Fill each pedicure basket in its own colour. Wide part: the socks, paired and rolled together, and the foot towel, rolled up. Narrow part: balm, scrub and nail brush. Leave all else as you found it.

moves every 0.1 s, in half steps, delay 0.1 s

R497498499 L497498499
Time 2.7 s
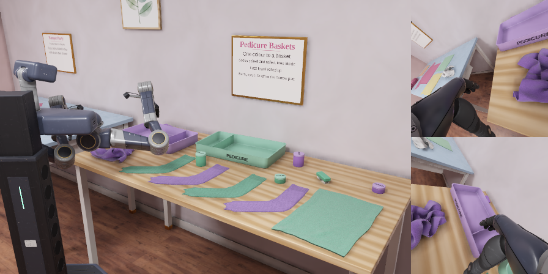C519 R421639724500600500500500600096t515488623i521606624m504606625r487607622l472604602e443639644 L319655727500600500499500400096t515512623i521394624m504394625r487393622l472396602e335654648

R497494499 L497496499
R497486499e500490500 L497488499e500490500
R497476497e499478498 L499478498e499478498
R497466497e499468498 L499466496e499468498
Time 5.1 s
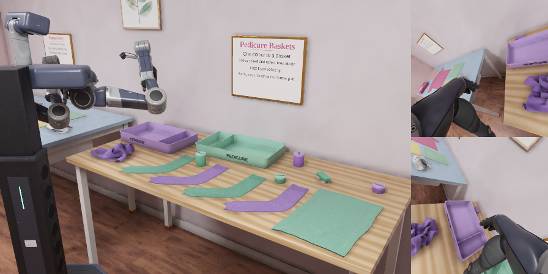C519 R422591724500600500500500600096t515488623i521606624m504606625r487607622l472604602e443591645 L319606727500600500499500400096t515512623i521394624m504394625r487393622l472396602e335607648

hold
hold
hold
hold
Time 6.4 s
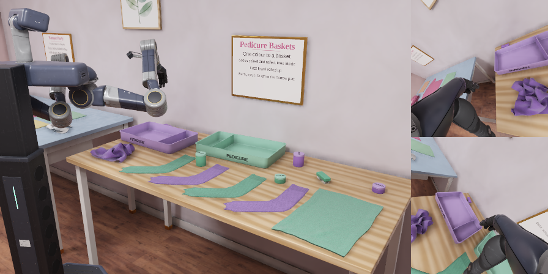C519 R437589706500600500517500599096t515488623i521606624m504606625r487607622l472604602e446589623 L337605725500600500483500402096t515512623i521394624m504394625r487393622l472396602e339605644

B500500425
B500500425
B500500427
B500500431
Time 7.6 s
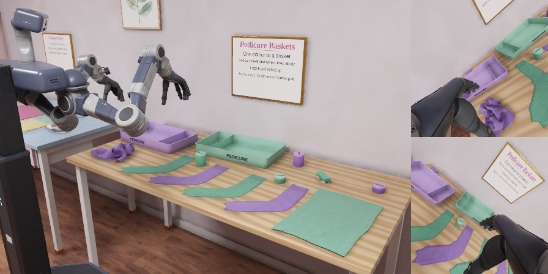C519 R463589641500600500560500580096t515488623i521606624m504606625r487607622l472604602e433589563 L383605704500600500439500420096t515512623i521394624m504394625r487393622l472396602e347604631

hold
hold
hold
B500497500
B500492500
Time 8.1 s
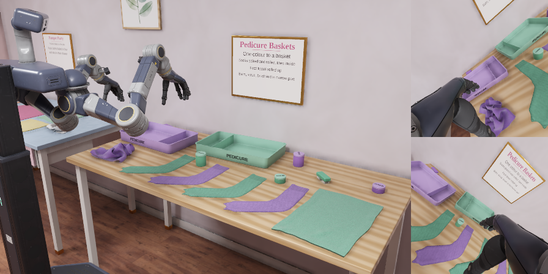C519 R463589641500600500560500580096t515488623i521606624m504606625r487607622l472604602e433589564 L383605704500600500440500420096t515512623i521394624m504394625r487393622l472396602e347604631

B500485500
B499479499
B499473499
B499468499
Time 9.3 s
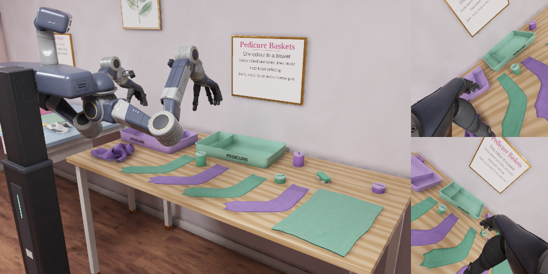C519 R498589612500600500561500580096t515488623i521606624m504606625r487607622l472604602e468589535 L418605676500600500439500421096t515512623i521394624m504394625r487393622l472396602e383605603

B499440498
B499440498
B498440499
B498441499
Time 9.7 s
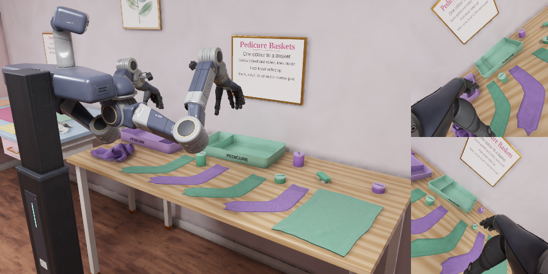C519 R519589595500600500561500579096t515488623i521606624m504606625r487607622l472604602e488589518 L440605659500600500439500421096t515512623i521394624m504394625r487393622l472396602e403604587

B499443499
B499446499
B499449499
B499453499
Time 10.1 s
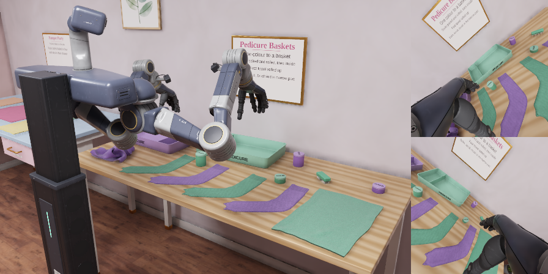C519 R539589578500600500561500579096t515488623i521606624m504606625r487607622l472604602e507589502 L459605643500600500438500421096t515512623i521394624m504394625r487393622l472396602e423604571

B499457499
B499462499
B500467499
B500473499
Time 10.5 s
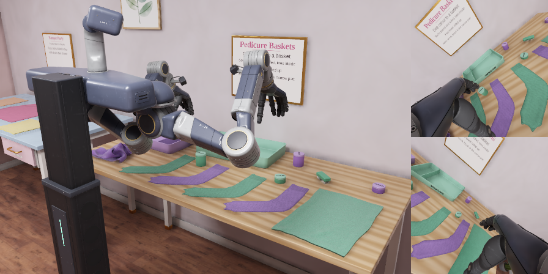C519 R554589566500600500561500579096t515488623i521606624m504606625r487607622l472604602e522589489 L474605631500600500438500421096t515512623i521394624m504394625r487393622l472396602e438604558

B499478499
B499484500
B500491500
hold
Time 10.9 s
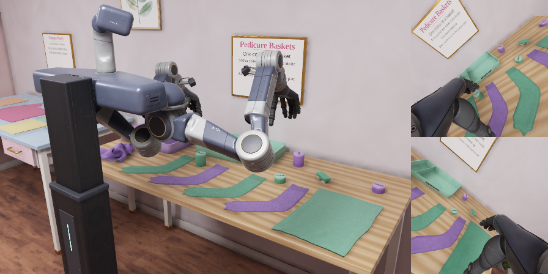C519 R561589559500600500562500579096t515488623i521606624m504606625r487607622l472604602e529589483 L482605624500600500438500421096t515512623i521394624m504394625r487393622l472396602e445604552

hold
hold
B500498500
B500493500
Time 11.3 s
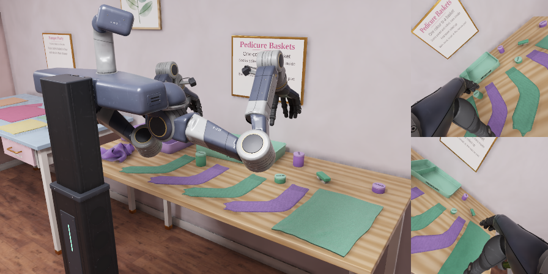C519 R561589559500600500562500579096t515488623i521606624m504606625r487607622l472604602e530589482 L482605624500600500438500421096t515512623i521394624m504394625r487393622l472396602e446604552

B500487499
B500482499
B500476499
B500471499
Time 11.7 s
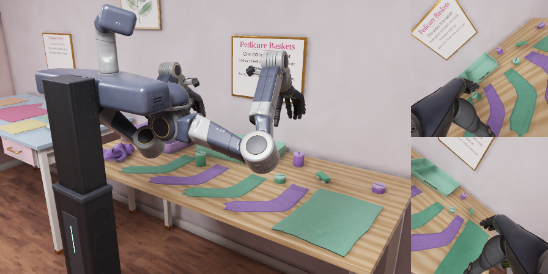C519 R565589556500600500562500579096t515488623i521606624m504606625r487607622l472604602e534589479 L486605621500600500438500422096t515512623i521394624m504394625r487393622l472396602e450605548

B500466498
B499461498
B499456498
B500453498
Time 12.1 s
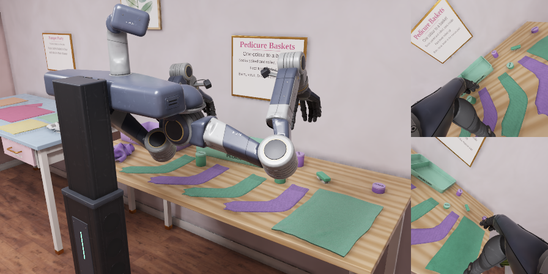C519 R577589546500600500562500578096t515488623i521606624m504606625r487607622l472604602e545589469 L498605612500600500437500422096t515512623i521394624m504394625r487393622l472396602e461605539

B500449498
B500446497
B499444497
B499442497
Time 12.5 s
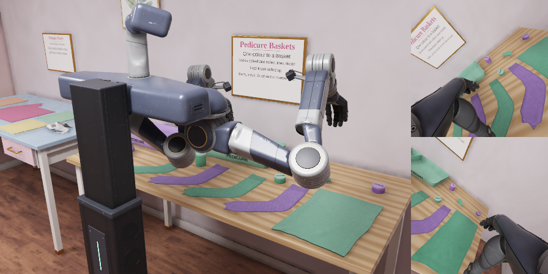C519 R594589531500600500563500578096t515488623i521606624m504606625r487607622l472604602e561589455 L516605597500600500437500422096t515512623i521394624m504394625r487393622l472396602e478605525

B500440497
B500439497
B499439497
B499439498
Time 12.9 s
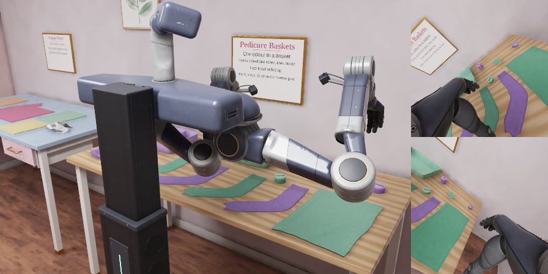C519 R614589513500600500563500577096t515488623i521606624m504606625r487607622l472604602e581589437 L537605580500600500436500423096t515512623i521394624m504394625r487393622l472396602e498604508

B500440498
B500441497
B499443497
B499445497
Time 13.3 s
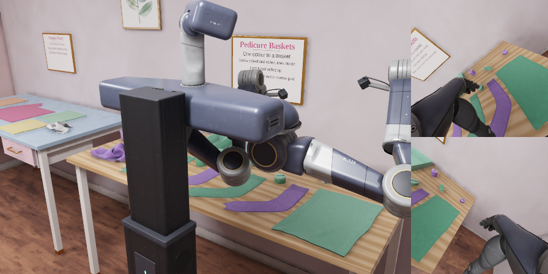C519 R635589495500600500564500577096t515488623i521606624m504606625r487607622l472604602e600589419 L558605562500600500436500423096t515512623i521394624m504394625r487393622l472396602e519604491

B500449498
B500452498
B500456498
B500460498
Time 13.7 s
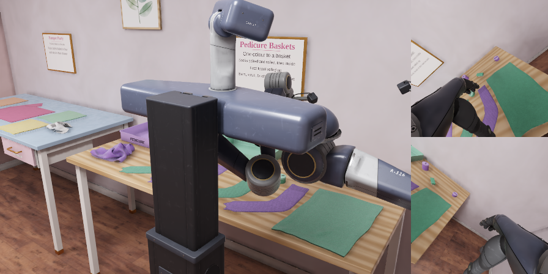C519 R650589480500600500565500576096t515488623i521606624m504606625r487607622l472604602e617589404 L574605548500600500435500424096t515512623i521394624m504394625r487393622l472396602e536604476

B500465498
B499470498
B499475499
B500481499
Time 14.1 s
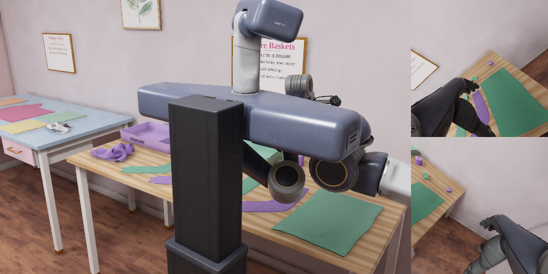C519 R663589469500600500565500576096t515488623i521606624m504606625r487607622l472604602e629589393 L587605537500600500435500424096t515512623i521394624m504394625r487393622l472396602e548604466

B500487500
B500492500
hold
hold
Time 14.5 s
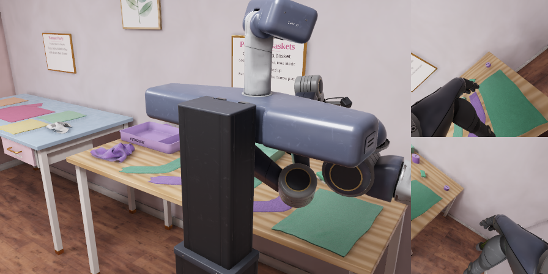C519 R669589463500600500565500576096t515488623i521606624m504606625r487607622l472604602e634589388 L593605532500600500435500424096t515512623i521394624m504394625r487393622l472396602e553604461

hold
hold
hold
R485510507t500502501i500498501m500498500r500498500l500498501 L492508501t500498501i500502501m500502500r500503500l500502501
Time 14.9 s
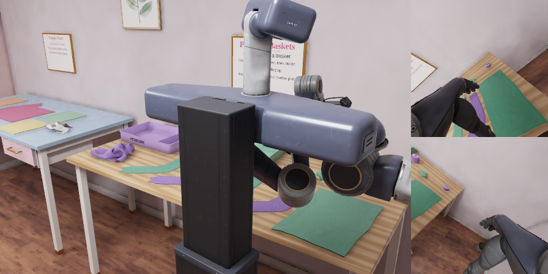C519 R668589464500600500565500576096t515488623i521606624m504606625r487607622l472604602e634589388 L592605532500600500435500424096t515512623i521394624m504394625r487393622l472396602e553604461

R471524520500498500500t500510501i500490501m500489500r500489500l500492504 L483520505499502498500t500490501i500510501m500511500r500511500l500508504
R455536531501496502500t500511501i500489501m500488500r500488500l500492504 L476532510499504498500t500489501i500511501m500512500r500512500l500508504
R445546538501496502500t500513500i500487500m500488500r500488500 L470542512497504499500t500487500i500513500m500512500r500512500
R440552542503496501500t500512500i500489500m500488500r500488500l501495503e495534506 L468546512497506499500t500488500i500511500m500512500r500512500l501505503
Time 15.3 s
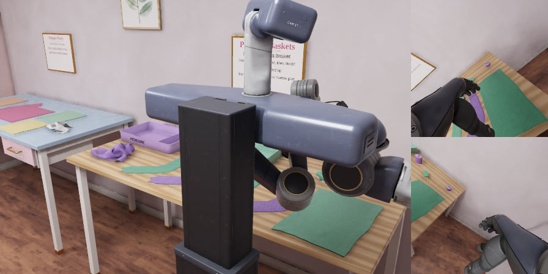C519 R664594467499600500564501577086t515496624i521596626m504598625r488598622l472598605e633592389 L590609533500600500433500425086t515504624i521403626m504403625r488402622l472402605e551608461

R439554540503494501500t500513500i500488500m500488500r500488500l501488503 L470546512499506498500t500487500i500512500m500512500r500512500l501512503
R441552540t500514500i500488500m500488500r500488500l500483503 L470546512499506498500t500486500i500512500m500512500r500512500l500517503
R441552540501496502500t500512500i500489500m500488500r500488500l500488501 L468546512497504499500t500488500i500511500m500512500r500512500l500512501
R440552542501494502500t500510500i500489500m500488500r500489500l500494499 L468544512497504499500t500490500i500511500m500512500r500511500l500506499e483524499
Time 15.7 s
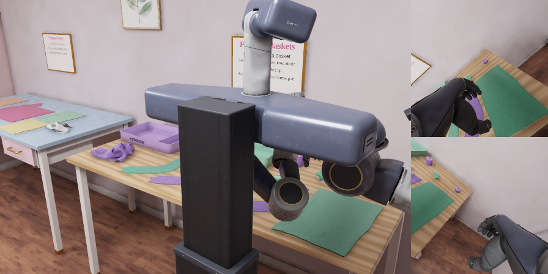C519 R651606476499600501562500579057t515511624i521582626m504583625r488583622l473585610e633600391 L584619535501600498430500428057t515489624i521418625m504417625r488417622l473415610e547615462

R440552542503494501500t500502500i500498500m500499500r500494500l500496499 L470544512499506498500t500498500i500502500m500501500r500506500l500504499
R439552540503496501500t501515497i500491498m500496499r500496500l500495500e501528523 L470546510499506498500t501485497i500508498m500503499r500504500l500505500
R439552540501496502500t500502500i500498500m500497500l500496500e505522523 L468546510499504498500t500498500i500502500m500503500
R439552540501496502500t500501500i500498500m500498500l500498500 L468546512497504499500t500499500i500502500m500502500
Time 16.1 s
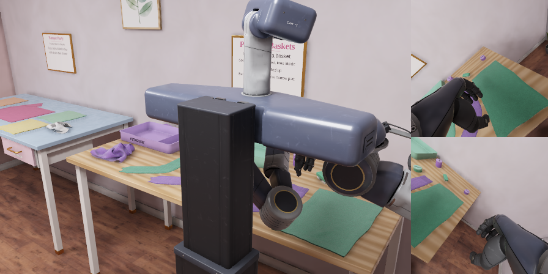C519 R639618485497600502559500581039t515521624i521574625m504576625r488574622l473576609e633607396 L578629538502600497427500431039t515479624i521426625m504424625r488427622l473424609e543622462

R442552542503496501500t501511498i500492499m500495499l500499500 L470546512497506499500t501489498i500508499m500505499l500501500
R442554542503494501500t500498501i500501500m500499500 L472546511t500502500i500499500m499500500
R442554542i500501500 L473548509499504498500t500492499i500504500m500503500
R439552540500496500500i500505501 L477550505499504498500t499508502i500495501m500499501e466526498
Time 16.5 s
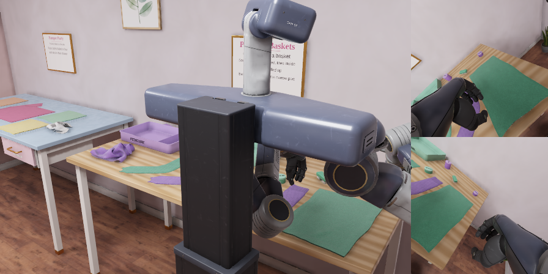C519 R626630494496600503556500583023t516530623i521566624m504570625r488572622l473574609e634613403 L572640540503600496425500434024t516470623i521433624m504429625r488428622l473426609e537628464

R439552540501496502500 L480552504499504498500e465522494
R443554539503496501500t500499500 L488554502i500497500m500499500
R447558538503496501500e492528534 L491554499500502500500
R452566532500496500500 L494554495
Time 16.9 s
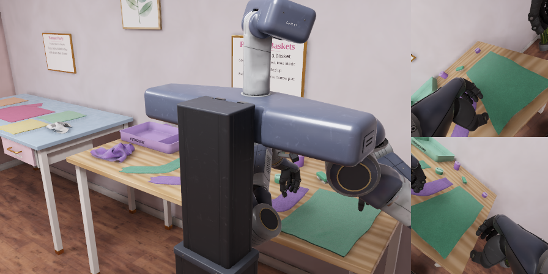C519 R614642503495600503553500585034t515522625i521571625m504571625r488572622l473574609e634620413 L568651541504600495423500436034t515477625i521429625m504429625r488428622l473426609e529634463

R457572529500496500500 L498552494
R464576524 L502554493499500498500e484492478
R473576519 L505552490e503476470
R479570513 L507546489e512470471
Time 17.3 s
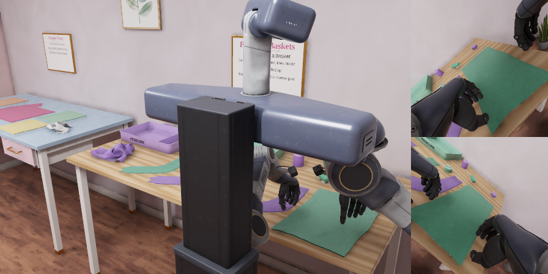C519 R605658509494600503551501586034t515522625i521571625m504571625r488572622l473574609e631627418 L568663540504600495423500436034t515478625i521429625m504429625r488428622l473426609e522635459

R484562509 L506538492e514470479
R487546506 L504528492e514476485
R490532503 L501520496e512484490
R494516502 L499510498e507492496
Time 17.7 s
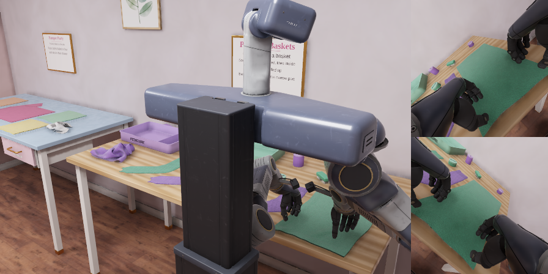C519 R601671512494600503551500586034t515522625i521571625m504571625r488572622l473574609e627631418 L570672539505600494423500436034t515478625i521429625m504429625r488428622l473426609e525629454

hold
hold
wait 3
L496498499
R496498499
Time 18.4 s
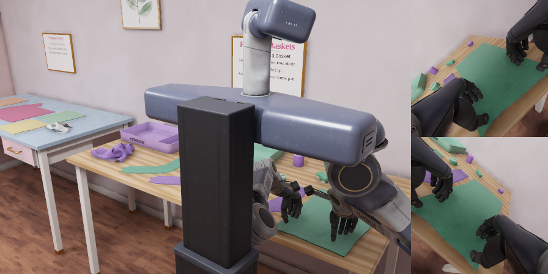C519 R601673512494600503551500586034t515522625i521571625m504571625r488572622l473574609e626632418 L570673538505600495423500436034t515478625i521429625m504429625r488428622l473426609e526628453

hold
hold
hold
R498502501 L498502501
R497506499 L496506501500502500500
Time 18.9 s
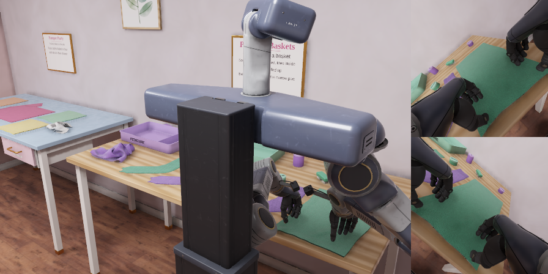C519 R600673512494600503551500586034t515522625i521571625m504571625r488572622l473574609e626632418 L570673538505600495423500436034t515478625i521429625m504429625r488428622l473426609e525628453

R497510499 L496510499e506496500
R497510499 L497512499e510490497
R497510499502502499500 L497510499500500500500e506494500
R497510499 L498510501e504498501
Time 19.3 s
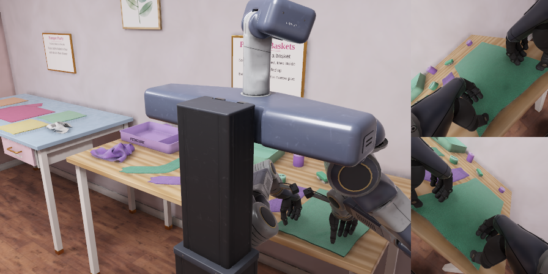C519 R600676512494600503551500586034t515522625i521571625m504571625r488572622l473574609e626632417 L570675538504600495422500437034t515478625i521429625m504429625r488428622l473426609e526627453

R497510499 L498510501e506496500
R497510499 L498512501500502500500e506496500
R497510499 L497512499e504496501
R497510499 L497510499e504498501
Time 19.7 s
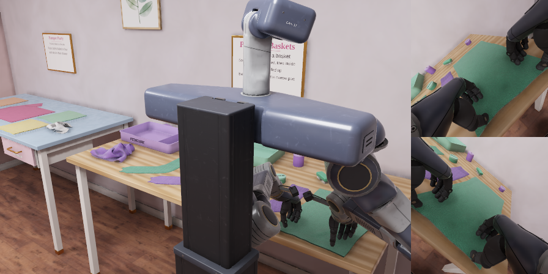C519 R600678512494600504552500586034t515522625i521571625m504571625r488572622l473574609e625632416 L570678538504600495422500438034t515478625i521429625m504429625r488428622l473426609e527626453

R496510499 L497510499e504498501
R496510499500502500500 L498510501e505498503
R497508499 L498510501500502500500e505496503
R498504501 Le503498501
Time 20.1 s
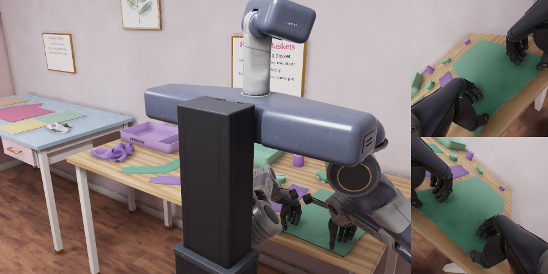C519 R600680512494600504553500585034t515522625i521571625m504571625r488572622l473574609e624633416 L570680538504600495421500438034t515478625i521429625m504429625r488428622l473426609e528626453

hold
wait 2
R497500499 L499500498
R497504499 L499502498500498500500
R497506499 L499504498
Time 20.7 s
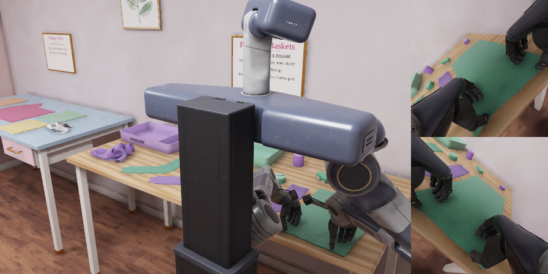C519 R600681512494600504553500585034t515522625i521571625m504571625r488572622l473574609e624633416 L570681538504600495421500439034t515478625i521429625m504429625r488428622l473426609e528626453

R496504499 L497506499
R496504499 L497506499
R497506499 L498504501
R498506501 L498504501
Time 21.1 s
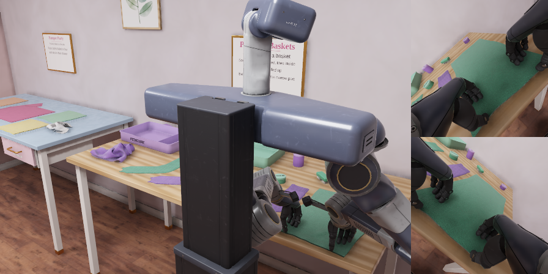C519 R600682512494600504553500585034t515522625i521571625m504571625r488572622l473574609e624633416 L570682538504600495422500438034t515478625i521429625m504429625r488428622l473426609e528625453

R498506501 L497504499
L497504499
R497504499
Rm500501501
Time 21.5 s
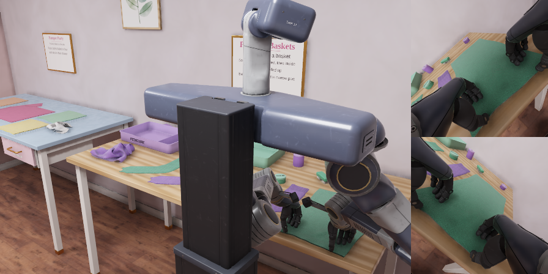C519 R600683512494600504553499585034t515522625i521571625m504571625r488572622l473574609e623633416 L570683538504600495422500438034t515478625i521429625m504429625r488428622l473426609e528626453

Lm500500501
L497504499t500500499
Li500500501
Lt500499499m500499501
hold
Rt500503500i500498500m500500501r500498500l500499500 Lt500499500i500503500m500501501r500502500
Rt500506500i500495500m500496501r500495500l500496500 Lt500497500i500507499m500505500r500505500l500504500
Rr500495500 Lt500497501r500505500
Rt500505500i500495500m500495500r500495500l500496500 Lt500497501i500506500m500505500r500505500l500504500
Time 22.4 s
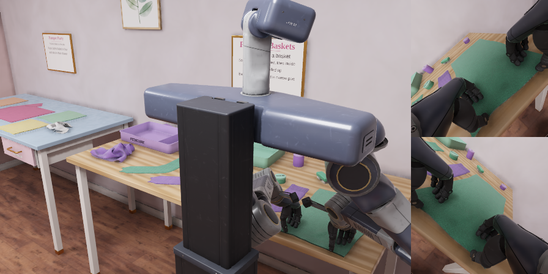C519 R600683512494600504553499585031t515524625i521570625m504571625r488570622l473573609e623633416 L571683538504600495422500438031t515477624i521431626m504430625r488430622l472427609e528626453

Rt500505500i500495500m500495500r500495500l500495500 Lt500497500i500505500m500505500r500505500l500505500
Rt500505500i500495500m500495500r500495500l500495500 Lt500495500i500505500r500505500l500505500
Rt500505500i500494500m500495500r500495500l500494500 Lt500494500i500506500m500505501r500505500l500506500
Rt500505500i500494500m500495500r500495500l500494500 Li500506500m500504500r500505500l500506500
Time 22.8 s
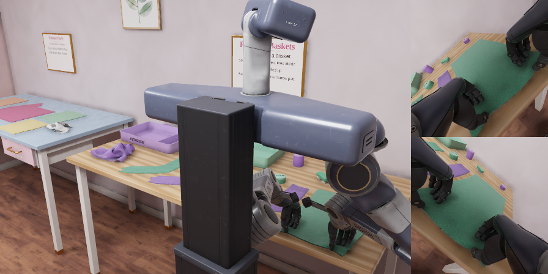C519 R600683512494600504553499585019t515530625i521564626m504565625r488564622l472567610e623633416 L571683538504600495422500438022t515474624i521438626m504436625r488436622l472433610e528626453

Rt500506500i500494500r500495500l500494500 Lt500494500i500506500m500505500r500505500l500506500
Rt500506499i500494499m500495500r500494500l500494500 L496506499t500493500i500508500m500505500r500505500l500506500
Rt499506499i500493499m500496500r500494500l500494500 Lt500493499i500508499m500505500r500505500l500506500
Rt499506500i500494500m500496501r500494500l500494500 Lt500492499i500509498m500505500r500505500l500506500
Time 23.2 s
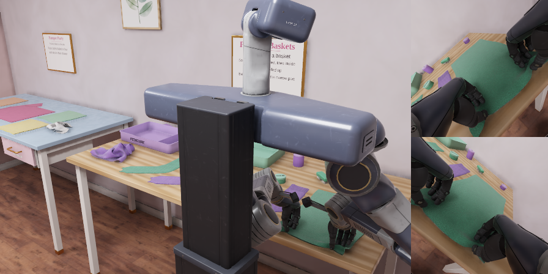C519 R600683512494600504552499585008t516535625i521557626m504560625r488558622l472560610e623633416 L571683538504600495422500438013t515470625i521442627m504441625r488442622l472440610e528626453

Ri500495500m500496500r500494500l500494500 L496504499t500493500i500509498m500506500r500505500l500506500
Rt499506499i500494499m500496500r500494500l500494500 Lt500494500m500505500r500506500l501506500
R499504498t499503499i500493499m500495500r500494499l501495500 Lt500493500m500506500r500506500l501506500
Ri500496499m500495500 L496506499t500491498i499502499m500502499
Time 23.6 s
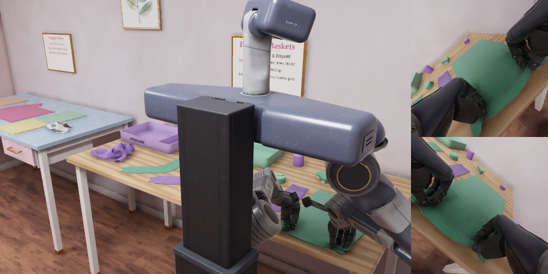C519 R600683512494600505552499585004t516537626i521554627m504557625r487552622l472553610e623633416 L571682538504600495422500438003t516465625i522449626m504445626r488448622l472446610e528626453

Rm500494500 L496506499t501478492i498507497m500506497
Rm500494499 L496504499t503465483i498515493m501510494
Rt500508498i499497499m500498499 Lt505460477i498520490m501513493
Rt501524492i498488495m500495497 Lt505462478
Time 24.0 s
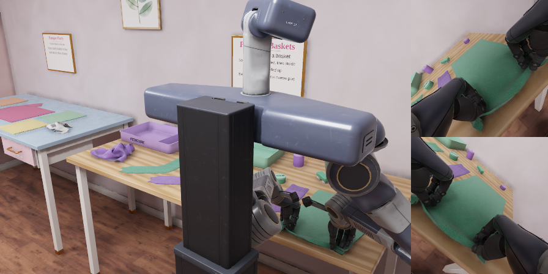C519 R600682512494600505553499585003t515534626i522552626m504552626r487547621l473549610e623633416 L571682538504600495422500438000t516458624i520451625m503446626r488453622l473451610e528626453

Rt504537483i498480491m500491495 Lt505464479
Rt505545476i497476488m501488494
Ri498476488 L494506502
Rm501489494
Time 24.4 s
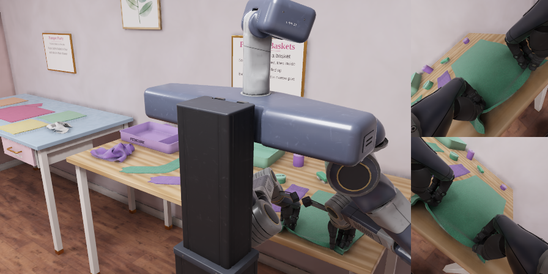C519 R600682512494600504552499585001t515536626i520552626m504552626r487547621l473549610e623633416 L571682538504600495422500438000t514455623i521450626m502447626r488453622l473451610e528626453

Lm503513494
hold
hold
hold
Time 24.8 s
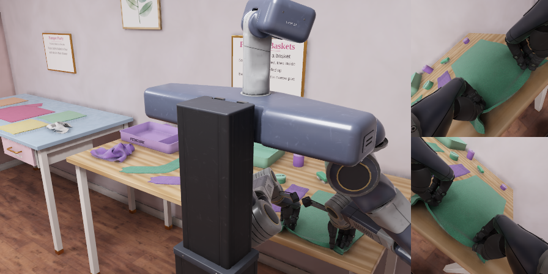C519 R600683512494600504552500585000t515536625i522552626m502552625r487547621l473549610e623633416 L571682538504600495422500438000t514455623i521450626m502447626r488453622l473451610e528626453

hold
L494504500
hold
Li497523488
Lt506466480
hold
hold
L494506502
Li496522489
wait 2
Lt506466480m502514493
hold
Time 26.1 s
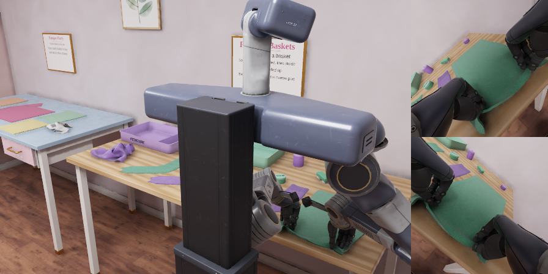C519 R600683512494600504552500585000t515537625i522552626m502552625r487547621l473549610e623633416 L571682538504600495422500438000t514454623i522451625m503447626r488453622l473451610e528626453

hold
L496502501t507473483
hold
R502500499 L496498501
R502494499 L497490503e515490500
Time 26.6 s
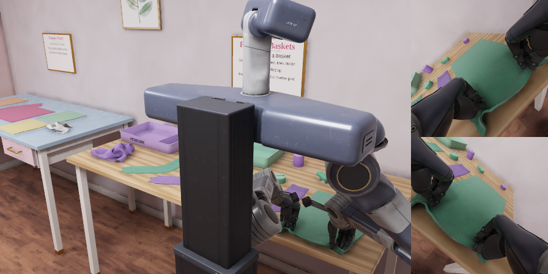C519 R600683512494600504552500585000t515537625i522552626m502552625r487547621l473549610e623633416 L571683538504600495422500438000t513448620i522453624m502451624r488453622l473451610e528626453

R504488501 L497486503e525482500
R503484501 L499484503499500498500e525480500
R501484502m503489494 L501482502e517484501
R501484502499500498500 L501482502
